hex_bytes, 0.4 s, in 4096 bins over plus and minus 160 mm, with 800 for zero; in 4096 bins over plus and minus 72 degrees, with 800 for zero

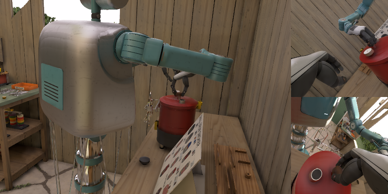R 194 303 1173, 0 100 1, -85 0 53, 24, tips 16 27 124, 21 66 125, 4 67 125. L 185 267 1391, 43 87 -25, -75 50 43, 21, tips 15 -29 125, 21 -64 125, 4 -65 125. Base. Camera 1401, 2 27 96, 100 -6 0

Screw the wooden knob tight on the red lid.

7FD8058038047FEA6CE79800800800800800800800800800800800800800800800C77800800800800800800800800800800800800
